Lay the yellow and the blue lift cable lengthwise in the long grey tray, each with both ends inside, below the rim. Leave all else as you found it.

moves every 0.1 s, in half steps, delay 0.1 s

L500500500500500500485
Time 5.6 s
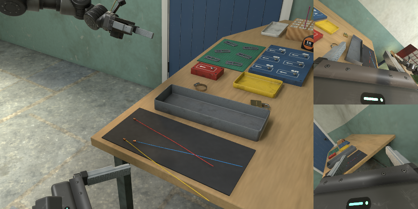C533 R494604335589509544542519411110e391556278 L487593498579507439447458427110e374569523

L497500482504502501500
L493502455511504504473
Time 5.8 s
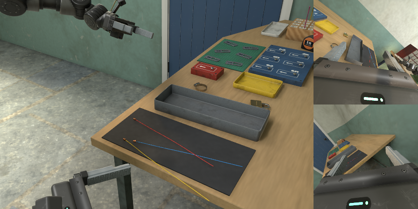C533 R494604335589509544542519411110e391556278 L487593498579507439447458427101e374569523

L487508419521508507500
L483518393528512508485
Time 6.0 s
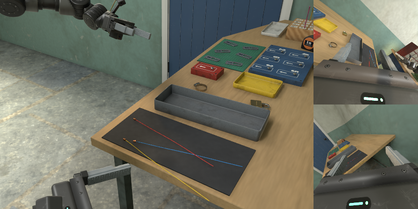C533 R494604335589509544542519411110e391556278 L487594493578511438447460426081e373569522

L478526378532514509500
L478534374532514509484e498522464
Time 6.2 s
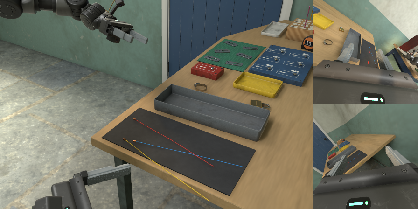C533 R494604335589509544542519411110e391556278 L485595482575519436444466424066e372570521

L478542376532514509500e503524459
L477548380532514509484e511524456
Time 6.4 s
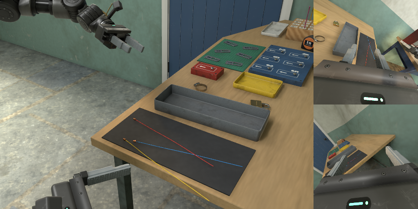C533 R494604335589509544542519411110e391556278 L483599470571528436442472423051e371572518

L477552384534514511500e517522455
L478556386534514511484
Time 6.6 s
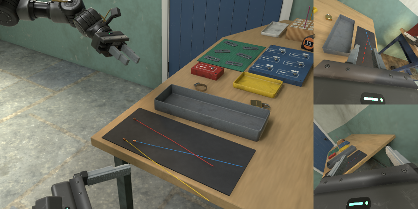C533 R494604335589509544542519411110e391556278 L481603459568537436439479424037e372575514

L480562388534514511500
L482568389532514511500
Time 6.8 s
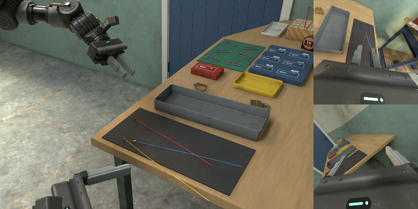C533 R494604335589509544542519411110e391556278 L479609448563546438436485424022e374577509

L485574395532512509500
L488582401532512509500
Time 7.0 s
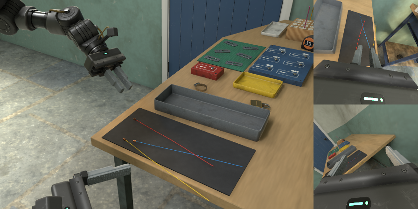C533 R494604335589509544541519411110e391556278 L477616438559555440433491426022e377579503

L492586412528512510500e542508447
L498580427521508507500e552498469
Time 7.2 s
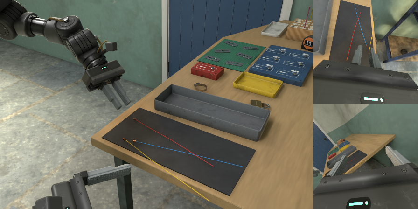C533 R494604335589509544541519411110e391556278 L476624428555562444431496428022e379581497

L504572449513504504500e551492488
L505560467506502501500e541492493
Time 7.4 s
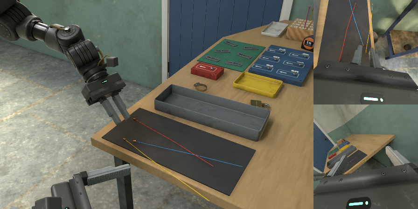C533 R494604335589509544541519411110e391556278 L476631422552567447429499430022e384581493

L506538485e528494497
L503518493
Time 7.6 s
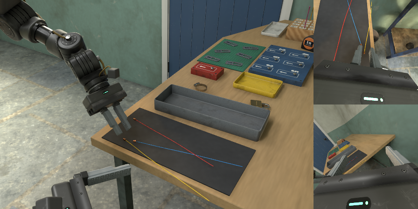C533 R494604335589509544541519411110e391556278 L477637419552568447428500430022e388580492

hold
hold
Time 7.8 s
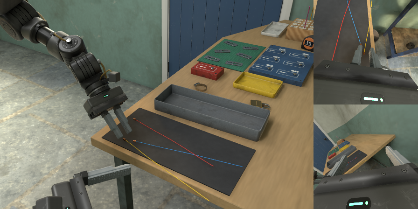C533 R494604335589509544542519411110e391556278 L477638418552568447428500430022e390579492

L500500502
L500508502500502502500
L500516502500504502500e515494508
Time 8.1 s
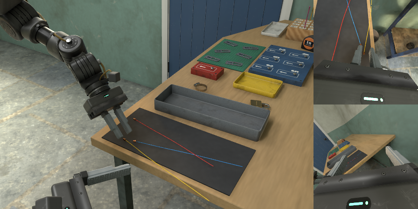C533 R494604335589509544542519411110e391556278 L477638418552567447429500430022e390579492

L500518500e520492509
L498518502498502500500e516492510
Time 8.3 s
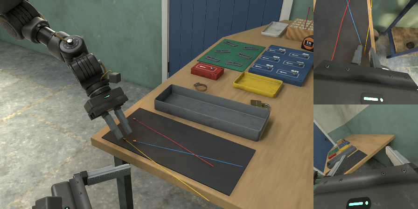C533 R494604335589509544542519411110e391556278 L477639418551568447428500431022e391579492

L500510500e511492508
L498508500500502500500e511494508
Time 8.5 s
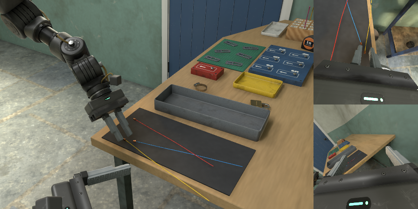C533 R494604335589509544542519411110e391556278 L477641419550568446427500431022e393578493

hold
hold
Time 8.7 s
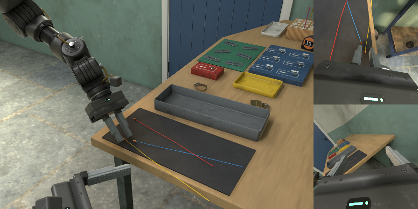C533 R494604335589509544542519411110e391556278 L477642419550568446427499432022e394578494

hold
L500500500500500500478
hold
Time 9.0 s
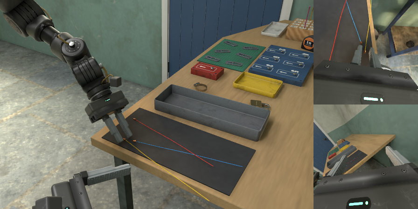C533 R494604335589509544542519411110e391556278 L477642419550568446427500432022e394577494

hold
hold
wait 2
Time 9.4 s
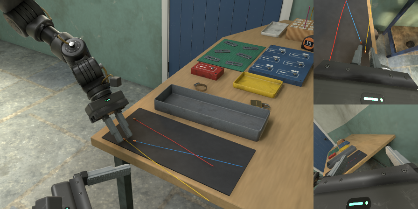C533 R494604335589509544542519411110e391556278 L477642419550568446427500432017e394577494

hold
hold
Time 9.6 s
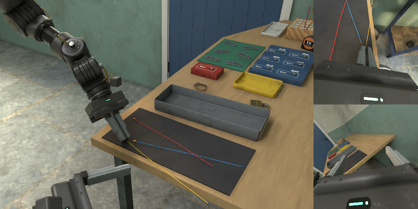C533 R494604335589509544542519411110e391556278 L477642419550568446427500432005e394577494

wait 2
L500476502
L500450502
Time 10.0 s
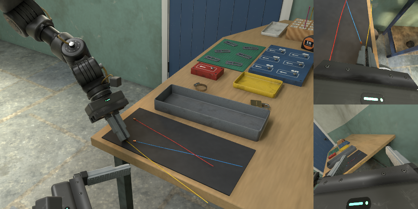C533 R494604335589509544542519411110e391556278 L477642419550568446427500432005e394577494

L505414507500496500500
L511398516498492498500
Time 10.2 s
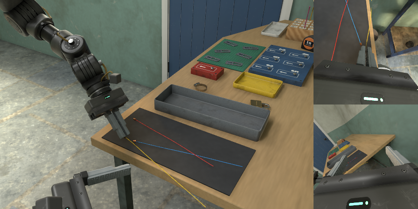C533 R494604335589509544542519411110e391556278 L477638419550568446427500432005e394577496

L529400542497488496500
L548418569497486496500
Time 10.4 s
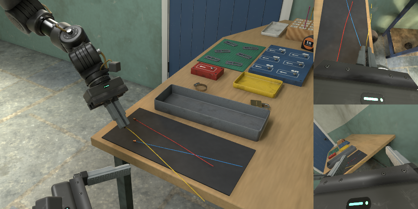C533 R494604335589509544542519411110e391556278 L478628420551567447428500430005e394576500

L566446593497486496500
L573470602495486497500e519474540
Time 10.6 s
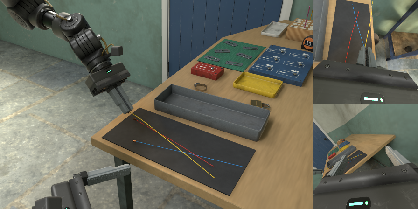C533 R494604335589509544542519411110e391556278 L481620426555566449432500427005e395574504

L576488609497484496500e518476534
L576494607497484496500e519478529
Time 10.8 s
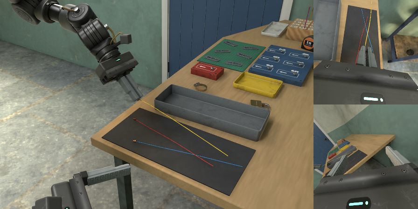C533 R494604335589509544542519411110e391556278 L488617435558565451435500424005e397571508

L576498609497484496500e523476527
L574500608497484496500
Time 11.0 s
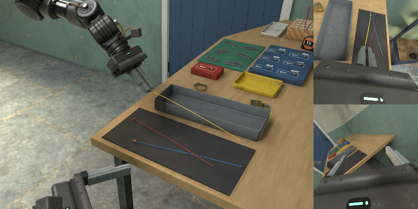C533 R494604335589509544542519411110e391556278 L495616445561564453439500421005e399569511

L569502602497486496500
L564504593499486496500
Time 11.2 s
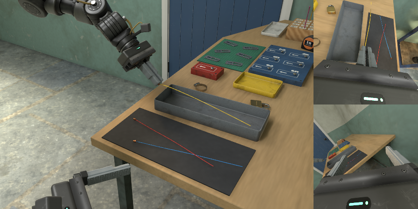C533 R494604335589509544542519411110e391556278 L503616455564563455443500418005e401567513

L553504575499490496500
L540504556500492498500
